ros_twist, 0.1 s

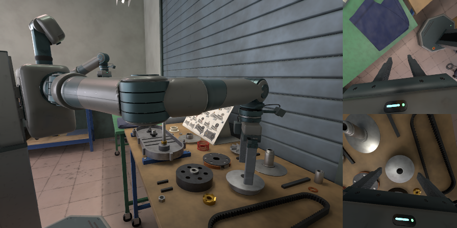R 455 -747 886, 0 0 -100, -86 -52 0, 128. L 487 379 1065, 0 0 -100, -80 -60 0, 56. Base. Camera -85 -962 1188, 67 71 -21, 73 -69 -1

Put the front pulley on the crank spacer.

right_twist: {linear: {x: 0.003, y: -0.003, z: -0.089}, angular: {x: 0.00, y: 0.00, z: 0.00}}
right_gripper: {position: 0.128}
left_twist: {linear: {x: 0.000, y: 0.000, z: 0.000}, angular: {x: 0.00, y: 0.00, z: 0.00}}
left_gripper: {position: 0.056}
cmd_vel: {linear: {x: 0.000, y: 0.000}, angular: {z: 0.00}}
